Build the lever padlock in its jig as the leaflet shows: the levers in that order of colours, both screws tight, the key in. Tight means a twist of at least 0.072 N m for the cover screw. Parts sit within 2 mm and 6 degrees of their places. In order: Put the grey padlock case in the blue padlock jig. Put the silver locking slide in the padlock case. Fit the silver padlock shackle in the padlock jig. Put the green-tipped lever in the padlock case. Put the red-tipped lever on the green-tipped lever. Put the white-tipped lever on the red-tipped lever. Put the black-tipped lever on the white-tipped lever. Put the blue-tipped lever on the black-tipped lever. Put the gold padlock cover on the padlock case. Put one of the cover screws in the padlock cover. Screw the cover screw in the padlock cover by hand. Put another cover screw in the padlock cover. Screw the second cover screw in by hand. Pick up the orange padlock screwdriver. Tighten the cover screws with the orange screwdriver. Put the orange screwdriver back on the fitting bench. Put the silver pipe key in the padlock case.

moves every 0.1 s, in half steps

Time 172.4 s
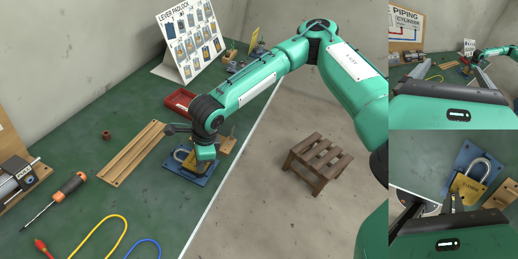C545 R515657370500600499494501600008e590576419 L478588268479506597596486522110e524664181

R502498498500608500500
R502498498502610500500e496498500
R502498498502608500500
R502498498500608500500
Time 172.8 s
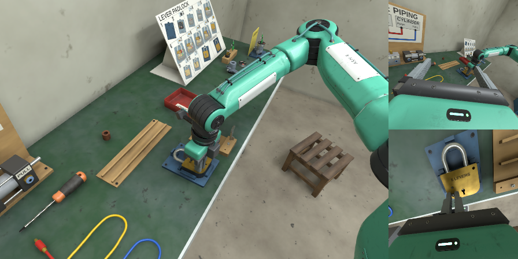C545 R515657370500600500566500575008e590576419 L478588268479506597596486522110e524664181

R502498498500608500500
R502498498500608498500e494496499
R502498498500608500500
R502498498500610500500
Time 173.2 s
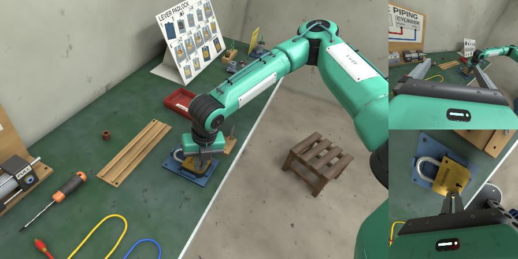C545 R515657370500600499600500507008e591576419 L478588268479506597596486522110e524664181

R502498498500608500500
R500498498500610500500
R500498498500608500500e492498499 Le498500500
R500498498500608500500
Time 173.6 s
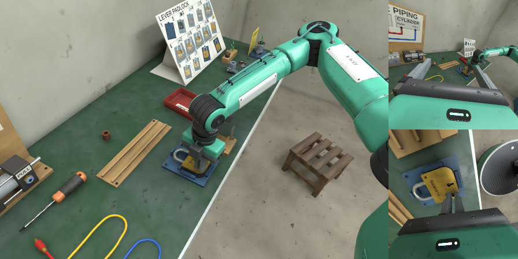C545 R515657370499600499575500433008e591577419 L478588268479506597596486522110e524664181

R500498498500608500500
R502498498500608498500
R502498498500608500500e496498498
R502498498500608500500
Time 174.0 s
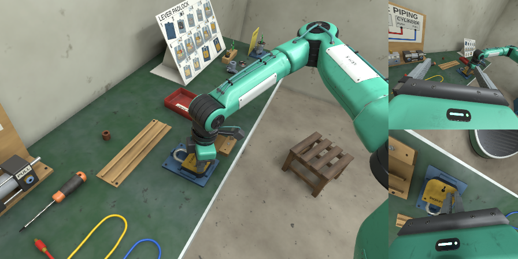C545 R515657370499600499506499400008e591577419 L478588268479506597596486522110e524664181

R502498498500610500500
R502498498500608500500
R502498498502608500500e496498500
R502498498500608500500
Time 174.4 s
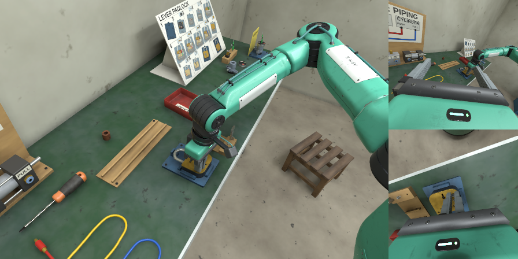C545 R515657370499600500434499425008e591578419 L478587268479506597596486522110e524664181

R502498498500608500500
R502498500500610500500
R502498500500610500500e494498499 Le498500500
R502498498500610500500
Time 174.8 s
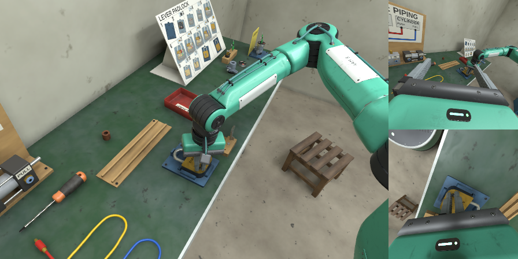C545 R515657370499600500400499494008e591578419 L478588268479506597596486522110e524664181

R502498498502608500500
R502498498500602500510
R502498498500564500508
R502498498500526500500
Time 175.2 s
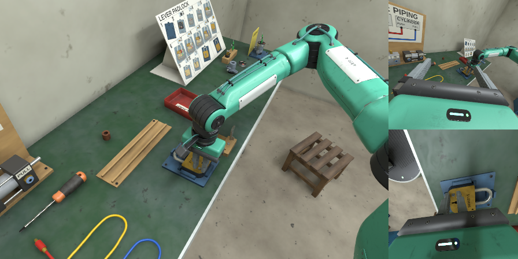C545 R515657370500600500413500550016e591579419 L478588268479506597596486522110e524664181

hold
R500498498500492500500
R500498498500456500500e496494498
R502498498500416500500
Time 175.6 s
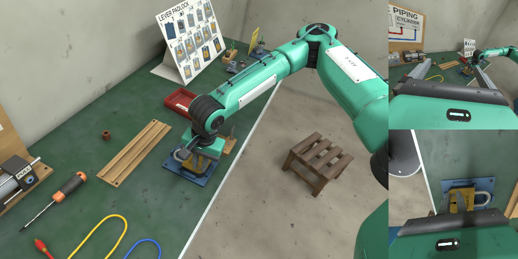C545 R515657370500600500405500531016e591579419 L478588268479506597596486522110e524664181

R502498498500394500500
R502498498500390500500e496498498
R500498498500390500500
R500496498500392500500
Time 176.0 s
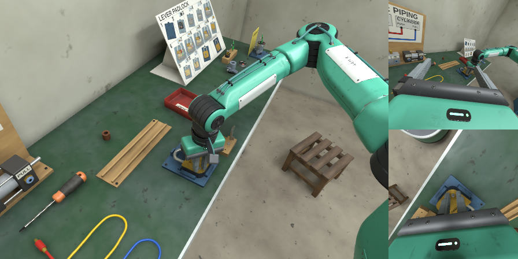C545 R515657370500600500411499455016e591578419 L478588268479506597596486522110e524664181

R502498498500390500500e496496498
R502498498500390500500
R502498498500390500500
R502498498500390500500
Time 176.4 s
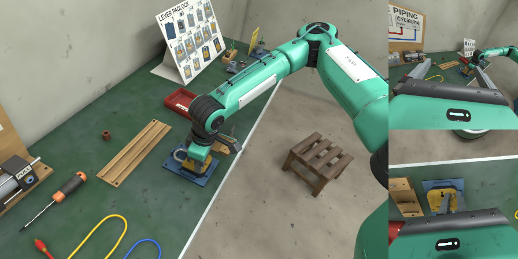C545 R515657370499600499471499404016e591578419 L478588268479506597596486522110e524664181

R502498500500392500500e496494498
R502498498500390500500
R502496498500388500500
R502498498500390500500
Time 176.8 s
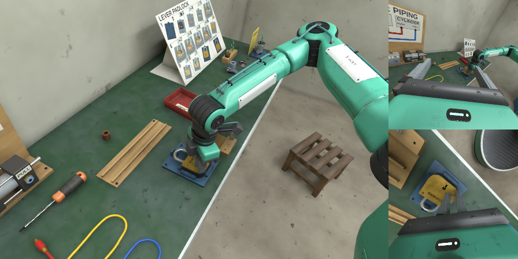C545 R515657370500600499547499412016e591577419 L478588268479506597596486522110e524664181

R502498498500392500500e494494499
R502498498500390500500
R500496498500390500500
R502498498500390500500
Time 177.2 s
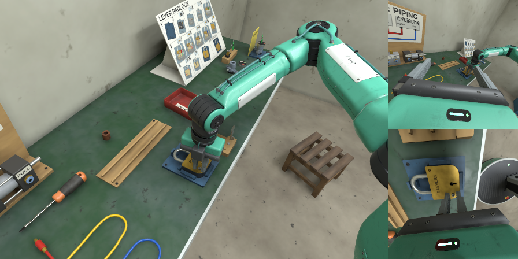C545 R515657370500600499596500472016e590577419 L478588268479506597596486522110e524664181

R502498500500390500500e498494500
R502498500500390500500
R500496498500390500500
R502498498500390500500
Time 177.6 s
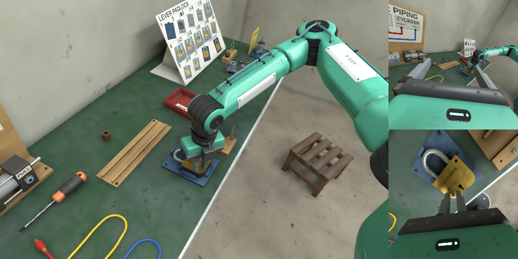C545 R515657370501600500587500549016e590577419 L478588268479506597596486522110e524664181

R502498498498390502500e498496498
R502498498498390500500
R500496498500390500500
R500498498500390500500
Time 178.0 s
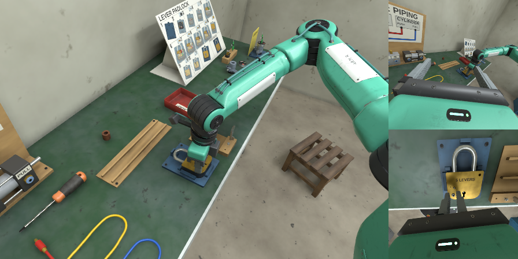C545 R515657370501600500526500597016e590576419 L478588268479506597596486522110e523664181

R502498498500392502500e496496498
R502498498500396502500
R502496498500434500500
R502498498500474500500
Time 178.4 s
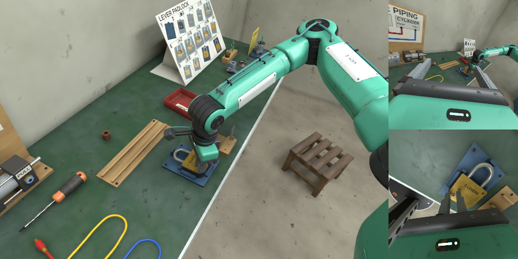C545 R515657370500600500468500595016e590576419 L478588268479506597596486522110e524664181

hold
hold
R502498498500500500484
hold
hold
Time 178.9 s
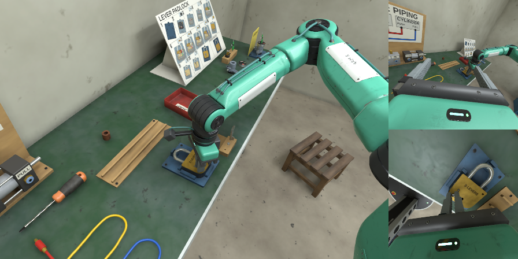C545 R515657370500600500467500595007e590576419 L478588268479506597596486522110e524664181

hold
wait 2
R502498498500544500500
R502498498500590500500e498498500
R502498498500610500500
